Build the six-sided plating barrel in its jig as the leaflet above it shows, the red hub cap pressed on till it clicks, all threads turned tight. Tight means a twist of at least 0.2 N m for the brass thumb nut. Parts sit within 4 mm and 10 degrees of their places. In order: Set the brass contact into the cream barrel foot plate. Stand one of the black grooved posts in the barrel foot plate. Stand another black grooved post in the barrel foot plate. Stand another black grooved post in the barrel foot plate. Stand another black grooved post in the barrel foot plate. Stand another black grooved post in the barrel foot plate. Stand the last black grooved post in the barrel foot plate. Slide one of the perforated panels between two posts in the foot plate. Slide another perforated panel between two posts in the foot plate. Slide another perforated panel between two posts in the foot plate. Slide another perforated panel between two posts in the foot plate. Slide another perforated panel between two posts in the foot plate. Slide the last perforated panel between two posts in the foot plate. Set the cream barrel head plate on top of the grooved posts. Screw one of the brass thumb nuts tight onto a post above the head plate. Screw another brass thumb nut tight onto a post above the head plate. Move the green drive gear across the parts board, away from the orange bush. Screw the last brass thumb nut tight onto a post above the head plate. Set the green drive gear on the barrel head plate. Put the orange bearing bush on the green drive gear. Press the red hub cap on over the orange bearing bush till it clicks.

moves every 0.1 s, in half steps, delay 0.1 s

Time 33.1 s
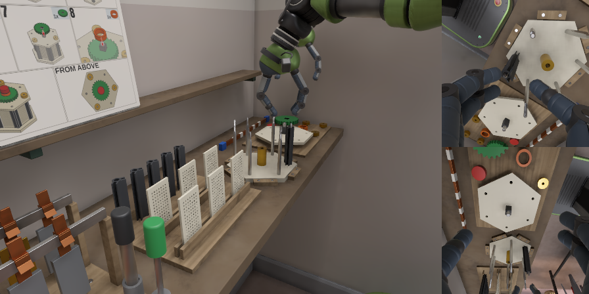C521 R560537493493598480594500466099t500441645i512558647m488557646e650486448 L535547428513599499402513512032t500525646i512476647m488476647e591486354

L357498449477526518500
L356502448476528520500
L357508446477532521500
L365516449478536524500
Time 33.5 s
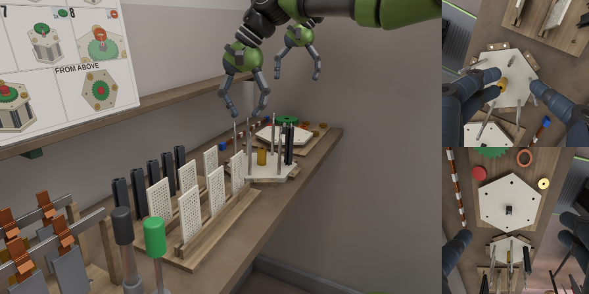C521 R559538493493598480594500466099t500441645i512558647m488557646e650486448 L510546420502599483404506526032t500525646i512476647m488476647e585486361

L389530459481536523500
L419544471485534521500
L450558483490524513500
L466568493
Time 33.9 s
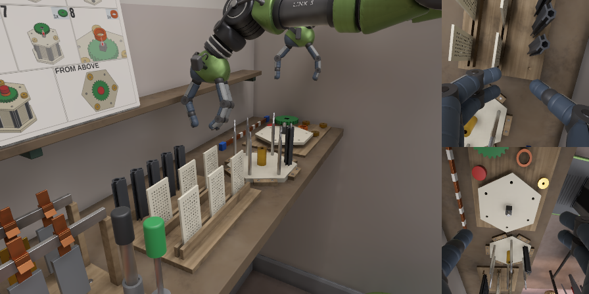C521 R559537493493598480594500466099t500441645i512558647m488557646e650486448 L489550412485595473411499545032t500525646i512476647m488476647e579485364

L472564499
L473556502
L477540502
L484526499
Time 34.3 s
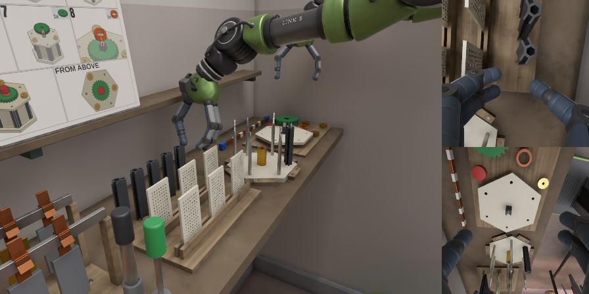C521 R560537493493598480594500466099t500441645i512558647m488557646e650486448 L483562411482594471413498550032t500525646i512476647m488476647e574483368

hold
hold
hold
hold
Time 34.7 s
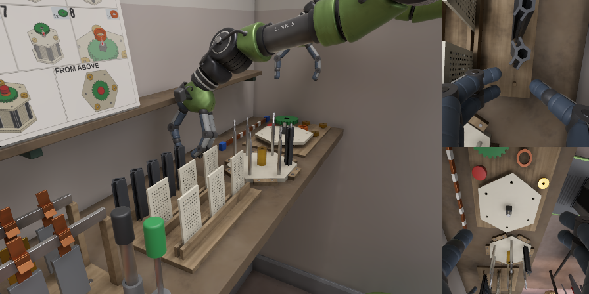C521 R559537493493598480594500466099t500441645i512558647m488557646e650486448 L481565411481594471413498550032t500525646i512476647m488476647e571482369

hold
hold
L502498501
hold
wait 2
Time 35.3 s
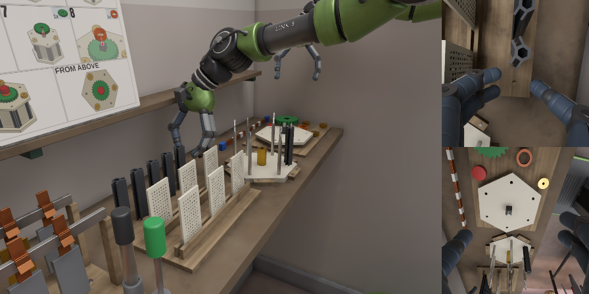C521 R559537493493598480594500466099t500441645i512558647m488557646e650486448 L481565412481594472413498550032t500525646i512476647m488476647e571482369

L490502482501500503500
L482506465
L478508456
L480506460
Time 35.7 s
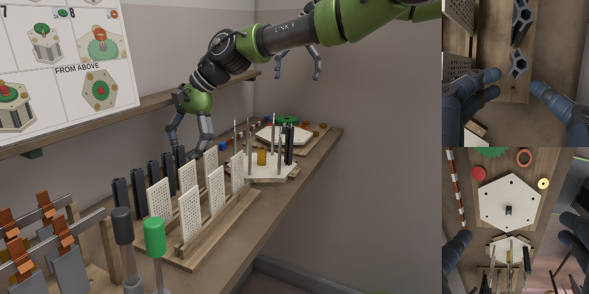C521 R559537493493598480594500466099t500441645i512558647m488557646e650486448 L478566407480594472413497550032t500525646i512476647m488476647e571483368

L488502474
L494500487
hold
hold
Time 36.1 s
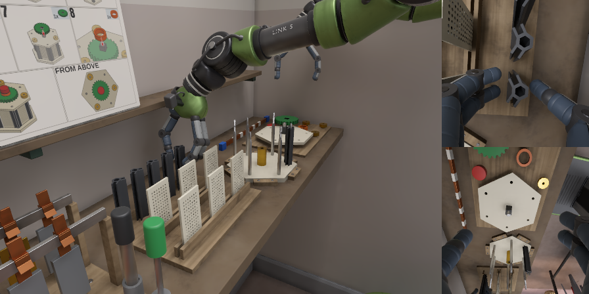C521 R559537493493598480594500466099t500441645i512558647m488557646e650486448 L477566404480594472413497550032t500525646i512476647m488476647e570483367

Lt500495500i500504500m500504500
Li500505500m500505500
Lt500495500i500505500m500505500
Lt500495500i500505500m500505500
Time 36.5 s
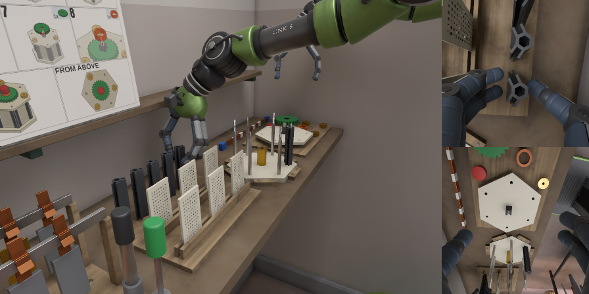C521 R559537493493598480594500466099t500441645i512558647m488557646e650486448 L477566404480594472413497550025t500521646i512479647m488479647e570483367

Lt500495500i500505500m500505500
Lt500495500i500505500m500505500
Lt500495500i500505500m500505500
Lt500498499i500501499m500502499
Lt500495497i500503498m500504498
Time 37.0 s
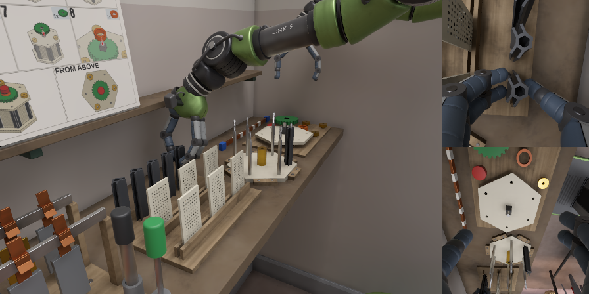C521 R559537493493598480594500466099t500441645i512558647m488557646e650486448 L477566404480594472413497550016t500517646i512484647m488484647e570483367

Lt500491496i500506497m500506497
L501496498
L501488498
L501476498
